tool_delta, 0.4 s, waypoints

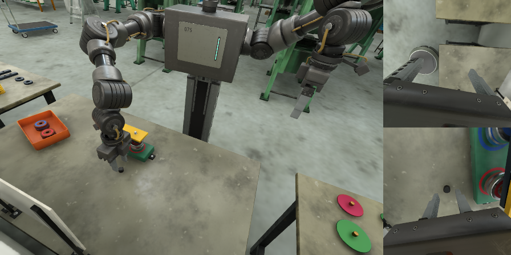R -211 565 426, 0 100 0, 39 0 92, 39. L 348 274 460, 0 100 0, -55 0 -84, 110. Base. Camera 612, 6 65 76, 100 -10 0

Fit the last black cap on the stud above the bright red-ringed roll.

R502500535500500500500 L500500500 B500500500
